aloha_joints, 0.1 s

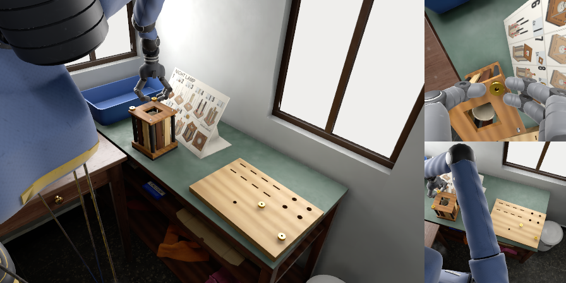R joints 106 -18 -144 81 -33 23 -132, 741 230 965, -1 -1 -100, 82 -57 0, 30, tips 0 -27 158, 15 26 160, -15 25 160. Torso joints 911. Camera -178 -670 1611, 70 44 -56, 56 -83 5
[1.852, -0.312, -2.514, 1.411, -0.573, 0.410, -2.300, 0.20, 0.000, -0.027, 0.158, 0.015, 0.026, 0.160, -0.015, 0.025, 0.160, 0.911]

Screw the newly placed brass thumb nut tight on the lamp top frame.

[1.851, -0.306, -2.507, 1.413, -0.577, 0.403, -2.387, 0.20, 0.000, -0.027, 0.158, 0.015, 0.026, 0.159, -0.015, 0.025, 0.160, 0.911]
